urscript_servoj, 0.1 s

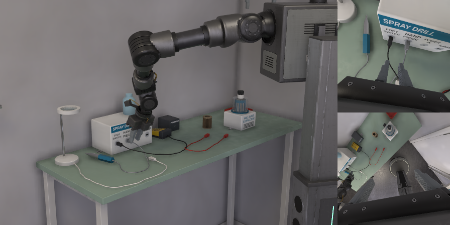R joints 156 -13 -133 81 -27 71 -158, 454 50 630, 0 0 -100, 0 -100 0, 110. L joints -7 83 -38 100 -25 -28 120, 356 634 91, 36 23 -90, 52 -85 0, 25. Torso joints 932. Camera -1563 910 758, 94 -21 -27, -22 -98 0
servoj([2.7289, -0.2301, -2.3224, 1.4223, -0.4797, 1.2390, -2.7655]) # right
rq_move(0) # right
servoj([-0.1149, 1.4517, -0.6622, 1.7438, -0.4277, -0.4903, 2.0897]) # left
rq_move(198) # left
set_torso([0.932])

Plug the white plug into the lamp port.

servoj([2.7290, -0.2309, -2.3218, 1.4214, -0.4799, 1.2392, -2.7651]) # right
servoj([-0.1966, 1.4697, -0.7058, 1.8999, -0.3282, -0.6183, 2.1318]) # left
rq_move(191) # left
